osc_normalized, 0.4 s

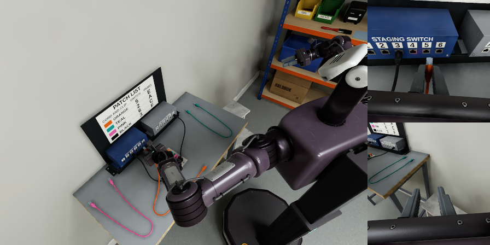R 582 -343 234, 41 82 -39, 89 -45 0, 30. L 439 569 72, 77 32 -55, 38 -92 0, 13. Base. Camera -181 560 965, 61 -20 -76, -37 -93 -6

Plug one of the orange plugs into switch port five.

[0.002, 0.002, 0.000, 0.000, 0.000, 0.000, 0.45, 0.094, 0.070, -0.020, -0.012, 0.007, 0.000, 1.00, 0.000, 0.000, 0.000]
